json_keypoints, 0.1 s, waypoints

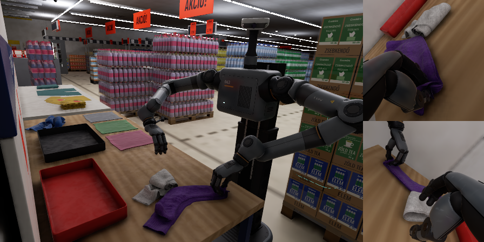R 508 -126 102, 7 33 -94, 18 92 34, 50, tips 17 13 123, 27 80 125, 6 80 125, -16 80 121. L 402 173 18, 3 -1 -100, -91 40 -4, 3, tips 18 -41 121, 25 -59 123, 6 -61 123, -14 -59 121. Base. Camera 1026 654 537, -61 -74 -29, -78 63 4
{"right": {"points": [499.9, -166.0, 214.9, 501.3, -158.8, 90.1, 514.1, -94.0, 113.7], "thumb": [16.6, 13.4, 123.3], "index": [26.6, 79.8, 124.6], "middle": [5.6, 80.2, 124.6], "ring": [-15.5, 80.0, 120.9]}, "left": {"points": [398.1, 174.7, 137.6, 391.9, 177.7, 17.3, 412.6, 168.6, 18.1], "thumb": [17.6, -40.8, 120.6], "index": [24.6, -59.0, 122.9], "middle": [5.6, -60.9, 123.1], "ring": [-13.7, -59.2, 121.1]}, "base": [0.0, 0.0, 0.000]}

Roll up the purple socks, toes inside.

{"right": {"points": [500.4, -167.2, 214.4, 501.3, -158.7, 89.7, 514.3, -93.9, 114.0], "thumb": [16.6, 13.1, 123.3], "index": [26.2, 80.1, 124.6], "middle": [5.6, 80.3, 124.6], "ring": [-15.2, 80.2, 120.9]}, "left": {"points": [397.6, 175.1, 137.3, 392.4, 177.6, 17.1, 410.7, 169.5, 17.8], "thumb": [18.5, -47.7, 118.8], "index": [24.6, -52.7, 122.4], "middle": [5.6, -57.1, 123.4], "ring": [-13.6, -56.0, 121.2]}}
